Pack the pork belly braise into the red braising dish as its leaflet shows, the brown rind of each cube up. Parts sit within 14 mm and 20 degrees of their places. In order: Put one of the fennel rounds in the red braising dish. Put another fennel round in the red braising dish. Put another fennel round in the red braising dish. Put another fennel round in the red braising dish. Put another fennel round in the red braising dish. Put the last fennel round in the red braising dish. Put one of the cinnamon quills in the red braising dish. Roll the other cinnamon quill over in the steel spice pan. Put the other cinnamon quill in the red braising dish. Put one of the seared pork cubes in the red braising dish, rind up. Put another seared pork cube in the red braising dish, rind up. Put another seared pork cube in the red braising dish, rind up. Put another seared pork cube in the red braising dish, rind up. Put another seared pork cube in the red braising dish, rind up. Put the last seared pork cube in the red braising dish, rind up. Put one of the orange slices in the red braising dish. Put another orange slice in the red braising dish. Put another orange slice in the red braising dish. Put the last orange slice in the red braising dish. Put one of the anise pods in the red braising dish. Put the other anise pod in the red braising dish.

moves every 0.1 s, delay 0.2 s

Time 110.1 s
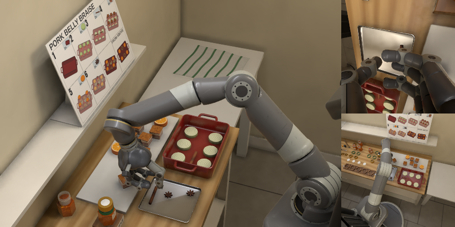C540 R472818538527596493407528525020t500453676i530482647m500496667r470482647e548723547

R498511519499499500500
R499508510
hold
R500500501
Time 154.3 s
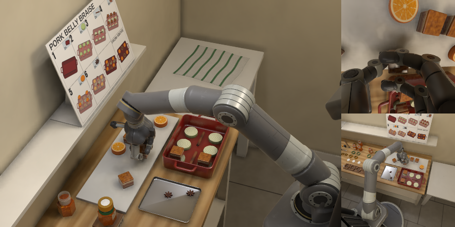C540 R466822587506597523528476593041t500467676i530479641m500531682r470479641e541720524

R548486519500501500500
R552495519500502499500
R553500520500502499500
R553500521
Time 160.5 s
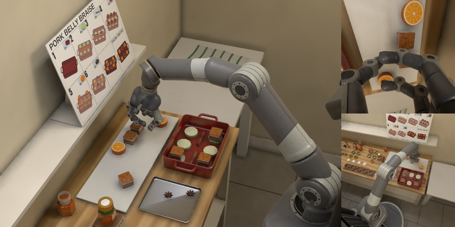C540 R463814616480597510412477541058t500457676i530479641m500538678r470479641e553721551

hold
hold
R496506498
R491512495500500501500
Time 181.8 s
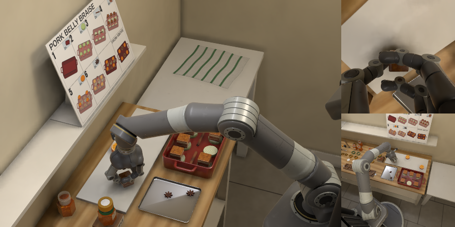C540 R453825554491598519588499548040t500469675i530479641m500532682r470479641e541717506

R520465511500496499500
R536476519500492499500
R546488525500489500500
R550496527500488500500
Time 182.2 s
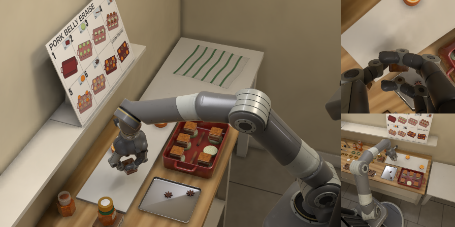C540 R459811557491598519585498552040t500469675i530479641m500532682r470479641e548711507

R551500526500487499500
R551500526500486499500
R551499527500485500500
R551499527500485500500
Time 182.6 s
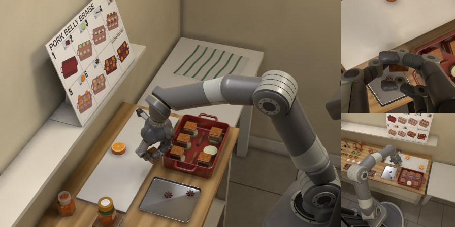C540 R481809569487598517573498568040t500469675i530479641m500532682r470479641e565700512

R550499527500486499500
R550500527500486499500
R550500527499486499500
R550501527500487499500
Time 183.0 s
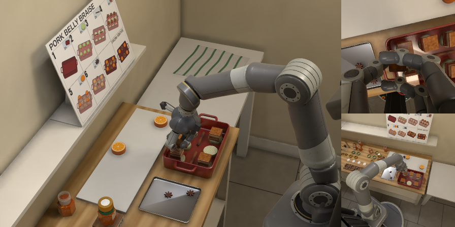C540 R503809580483598513556498583040t500469675i530479641m500532682r470479641e580694517

R547504525500489500500
R542508522500491500500
R532508517500494499500
R521507511500496499500
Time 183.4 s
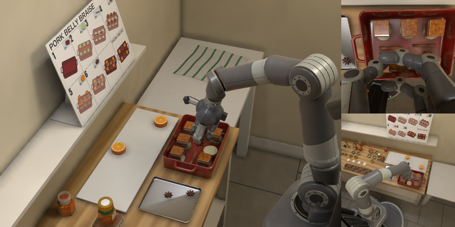C540 R524810591481598510540499592040t500469675i530479641m500532682r470479641e591692519

R510505505
R503502502
hold
R500499500
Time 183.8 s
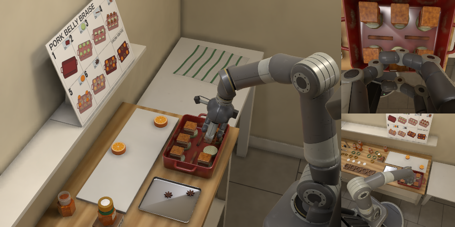C540 R532813596481598509535499594040t500469675i530479641m500532682r470479641e592692521

R500501500
R500509500
R500519500
R500523500
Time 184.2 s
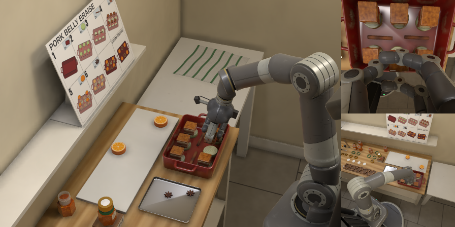C540 R532814596481598509535498594040t500469675i530479641m500532682r470479641e592692521

R500522500
R500517500501500500500
R501512500
R501506500
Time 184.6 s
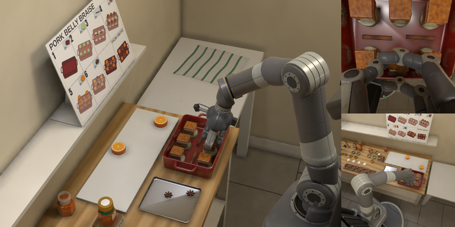C540 R532823596481598509535498594040t500469675i530479641m500532682r470479641e587693524

hold
hold
hold
Rt500492500m500506500
Rt500490500m500507500
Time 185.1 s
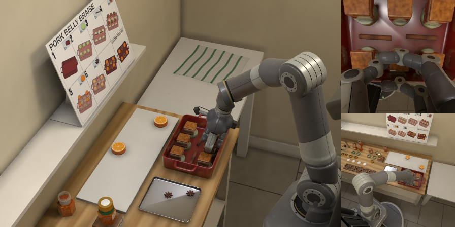C540 R532826596481598509535498594040t500469675i530479641m500532682r470479641e585694525

Rt500490500
Rt500494500m500504499
Rt500499500m500504498
Rt500502501
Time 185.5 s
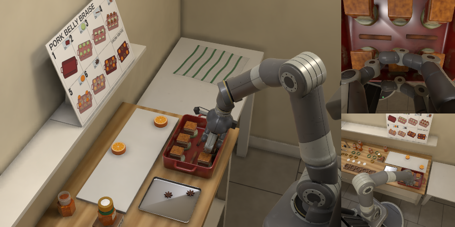C540 R532826596481598509535498594054t500461675i530479641m500538682r470479641e585694525

Rt500504501
Rt500503500m500499499
Rt500501500m500496500
Rm500495500
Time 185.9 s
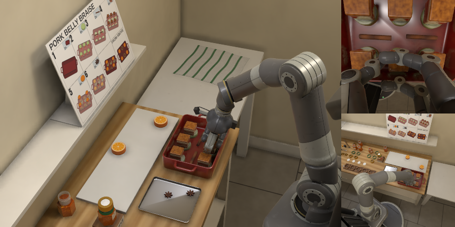C540 R532826596481598509535498594055t500462676i530479641m500540680r470479641e585694525

Rt500499500m500498499
Rm500501499
R500499500m500502499
R500490500t500499500m500502499
R497480500
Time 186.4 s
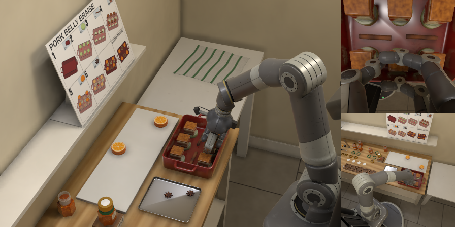C540 R532826596481598509535498594051t500462676i530479641m500537679r470479641e585694525

R486473499500502501500
R473473498500504501500
R459483496500505501500
R449495496500507502500
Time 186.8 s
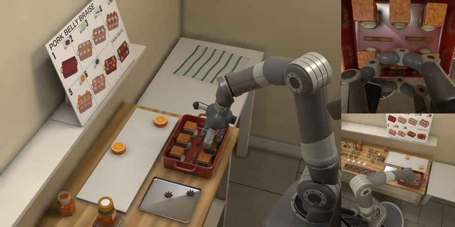C540 R530818596481598510536498593053t500462676i530479641m500538678r470479641e588693523

R445501496501508503500
R445500495501509503500
R446499495501510503500
R445500495502510503500
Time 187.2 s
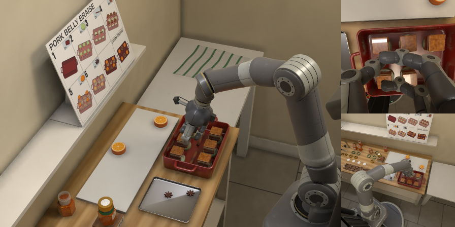C540 R509814594479597512545498589053t500462676i530479641m500539678r470479641e579695523

R445501495502509504500
R445500495502509504500
R445500496502509504500
R446502496502508503500
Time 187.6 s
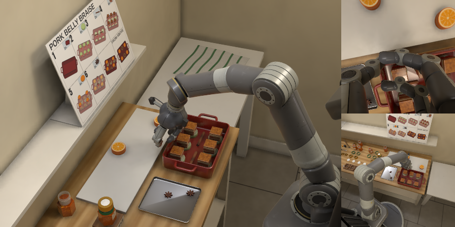C540 R485814592478596517558499581053t500462676i530479641m500539678r470479641e565701522

R450505496502507503500
R455507497502506503500
R466508498502504502500
R477507498501502501500
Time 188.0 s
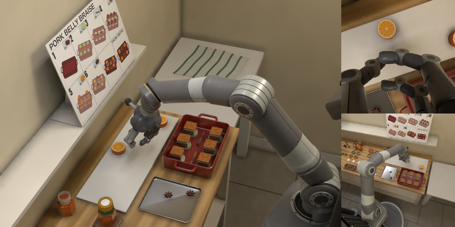C540 R461815591477595522568500573053t500462676i530479641m500539678r470479641e549711520

R489503499
hold
hold
R500500500500500501500
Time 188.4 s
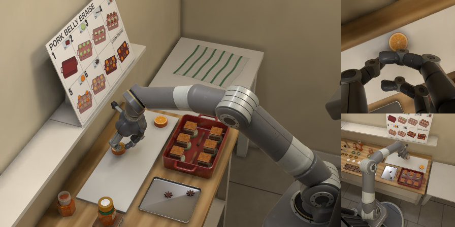C540 R450817590477594524571499570053t500462676i530479641m500539678r470479641e542718519

hold
Rt500492500m500507500
hold
hold
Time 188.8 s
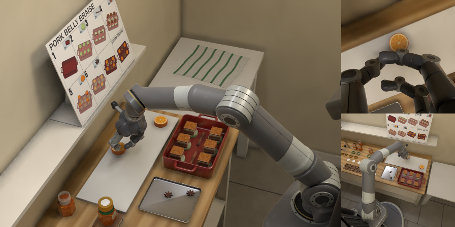C540 R450817590476594524571500570053t500462676i530479641m500539678r470479641e542718519

Rt500496500m500504500
hold
hold
hold
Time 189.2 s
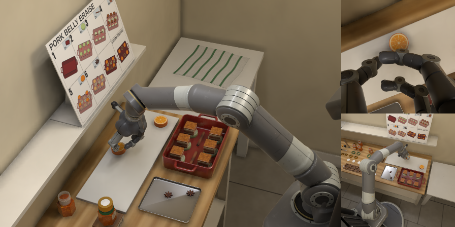C540 R450817590476594524571500570068t500454676i530479641m500546678r470479641e542718519

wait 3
R495504505
R490509511
R485515516500501500500
R483518517
R487519513
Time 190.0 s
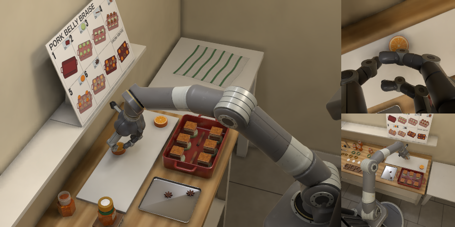C540 R448819592476594524571500570069t500454676i530479641m500547678r470479641e540720521

R492518508
R496515503
R499512501
hold
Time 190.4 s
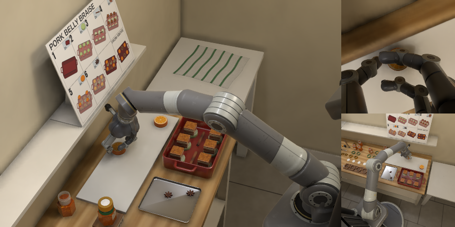C540 R442827598477594524572500570069t500454676i530479641m500547678r470479641e533729526

R500501500
hold
R500500500
Rt500508500m500492500
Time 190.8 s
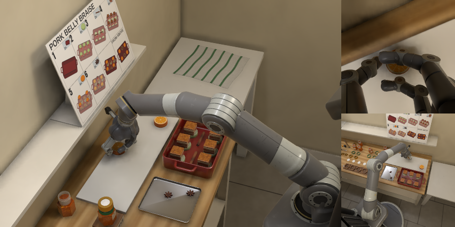C540 R442830598476594524572500570069t500454676i530479641m500547678r470479641e533730526

hold
Rt500507500
Rm500493500
hold
hold
